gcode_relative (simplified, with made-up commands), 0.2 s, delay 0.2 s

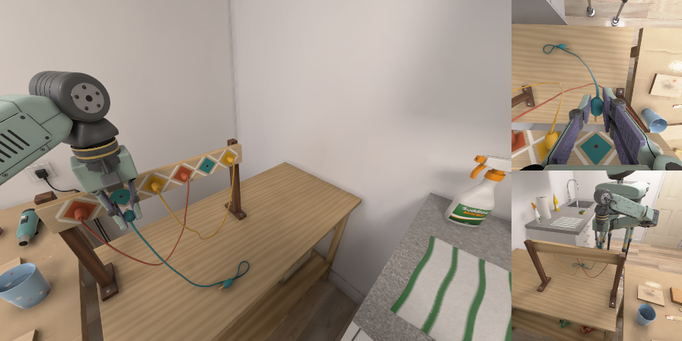R 632 92 1064, 2 1 -100, -30 95 0, 19. Base. Camera 237 -37 1360, 78 -35 -51, -41 -91 0

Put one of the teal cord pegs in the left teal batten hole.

G91 G1 X6.9 Y1.8 Z1.6 A0.0 B0.0 C0.0 S0.5
